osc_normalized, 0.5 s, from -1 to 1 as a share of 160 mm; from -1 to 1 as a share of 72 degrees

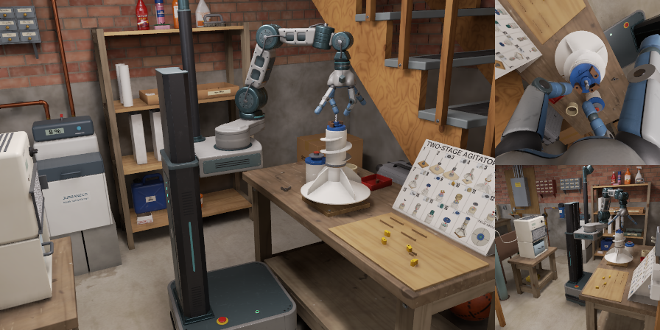R 463 -157 379, 0 0 -100, -25 97 0, 32, tips 0 -26 157, 124 0 138, 0 26 158, -124 0 138. Base. Camera -402 -1599 712, 29 90 -31, 95 -32 -5

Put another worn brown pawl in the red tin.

[-0.001, 0.003, -0.212, 0.000, 0.000, 0.000, 0.71, 0.000, 0.019, 0.000, 0.000, 0.000, 0.000, 0.000, -0.031, 0.000, 0.000, 0.000, 0.000, 0.000, 0.000, 0.000]
